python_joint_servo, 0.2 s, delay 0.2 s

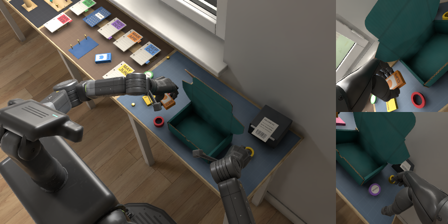R joints 52 55 -63 119 42 -68 47, 452 -192 911, 0 0 -100, 97 26 0, 81, tips 15 -1 125, 21 95 125, 4 95 125, -13 95 122, -28 96 107. L joints 44 37 -47 116 29 -89 39, 480 164 930, 3 11 -99, -98 19 -1, 40, tips 16 -17 124, 21 -72 125, 4 -72 125, -13 -72 121, -28 -68 109. Torso joints 328. Base. Camera 46 -438 2007, 31 44 -84, 72 -69 -9
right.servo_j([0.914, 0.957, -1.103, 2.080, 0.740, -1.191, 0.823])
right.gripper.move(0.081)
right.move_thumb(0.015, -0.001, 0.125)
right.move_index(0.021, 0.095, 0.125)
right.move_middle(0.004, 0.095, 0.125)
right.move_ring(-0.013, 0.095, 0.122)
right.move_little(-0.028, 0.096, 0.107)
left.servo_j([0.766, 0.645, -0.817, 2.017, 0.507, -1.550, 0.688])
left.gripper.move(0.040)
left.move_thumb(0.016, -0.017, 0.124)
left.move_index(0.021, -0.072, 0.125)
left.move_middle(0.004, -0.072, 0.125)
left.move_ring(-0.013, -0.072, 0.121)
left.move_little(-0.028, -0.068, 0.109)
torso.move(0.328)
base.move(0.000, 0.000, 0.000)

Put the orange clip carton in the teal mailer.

right.servo_j([0.914, 0.956, -1.104, 2.079, 0.738, -1.193, 0.825])
right.gripper.move(0.080)
right.move_ring(-0.012, 0.096, 0.122)
left.servo_j([0.846, 0.345, -0.961, 1.888, 0.314, -1.742, 0.893])
left.gripper.move(0.025)
left.move_thumb(0.015, -0.028, 0.122)
left.move_index(0.021, -0.066, 0.124)
left.move_middle(0.004, -0.069, 0.124)
left.move_ring(-0.012, -0.071, 0.122)
left.move_little(-0.028, -0.069, 0.109)
